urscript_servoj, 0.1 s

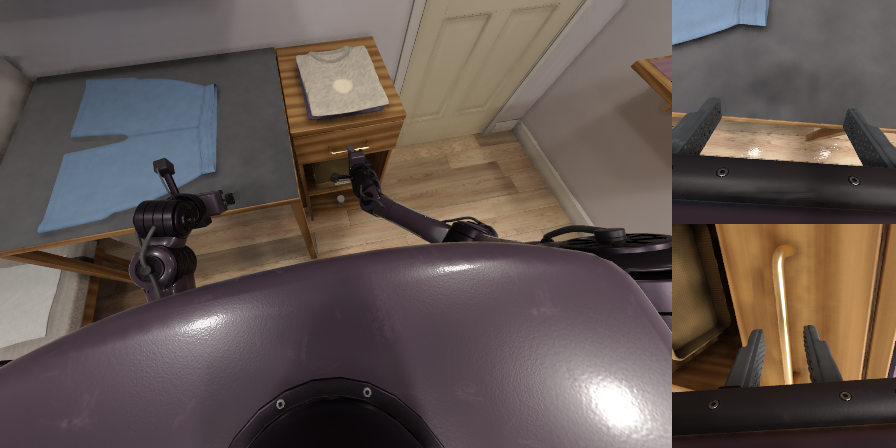R joints 22 17 -51 54 26 -10 -47, 668 -183 67, 93 0 -37, 37 0 93, 34. L joints -21 -1 6 133 -14 -72 10, 456 234 255, 64 0 -77, 0 -100 0, 110. Torso joints 731. Base. Camera 111 -12 775, 38 -8 -92, -20 -98 0
servoj([0.3768, 0.3021, -0.8879, 0.9463, 0.4594, -0.1683, -0.8184]) # right
rq_move(176) # right
servoj([-0.3696, -0.0220, 0.1002, 2.3223, -0.2480, -1.2494, 0.1702]) # left
rq_move(0) # left
set_torso([0.731])
set_base([0.000, 0.000, 0.0000])

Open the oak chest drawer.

servoj([0.4308, 0.2449, -0.8824, 0.8223, 0.4451, -0.1286, -0.8057]) # right
rq_move(183) # right
servoj([-0.3705, -0.0224, 0.1005, 2.3224, -0.2484, -1.2485, 0.1700]) # left
set_base([0.000, 0.000, -0.0002])
